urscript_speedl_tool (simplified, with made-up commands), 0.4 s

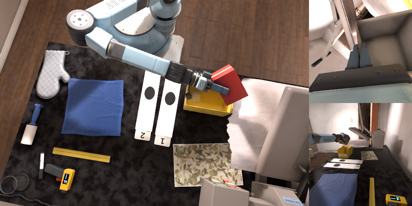R 299 818 245, 93 4 -36, 17 82 54, 7. Camera 1106, 0 97 23, 100 0 0

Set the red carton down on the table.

speedl(in_tool([-0.018, -0.018, 0.028, -0.42, 0.26, -0.53]), a=5)
rq_move(243)
